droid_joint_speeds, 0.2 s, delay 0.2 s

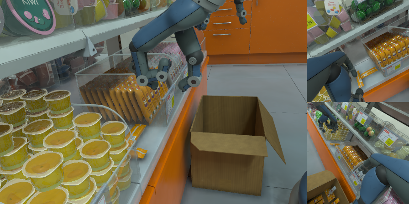R joints 139 36 -8 123 -54 16 -10, 548 -387 285, 0 0 -100, 86 51 0, 154, tips 26 -17 196, 37 167 198, 7 168 200, -22 168 194. L joints 118 -3 7 112 5 32 1, 650 165 192, -1 -10 -99, -100 0 1, 29, tips 29 -37 180, 30 -112 179, 10 -70 120, -18 -65 107. Torso joints 138. Camera 500 713 395, 31 -87 -38, -95 -29 -9

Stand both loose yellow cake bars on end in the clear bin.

[0.10, 0.43, 0.13, -0.08, -0.29, -0.40, -0.07, 0.00, 0.000, 0.000, 0.000, 0.000, 0.000, 0.000, 0.000, 0.000, 0.000, 0.000, 0.000, 0.000, -0.23, 0.03, 0.02, -0.30, -0.05, -0.06, 0.00, 0.82, 0.005, -0.005, -0.017, 0.000, 0.000, 0.000, 0.000, 0.000, 0.000, 0.000, 0.000, 0.000, 0.000]
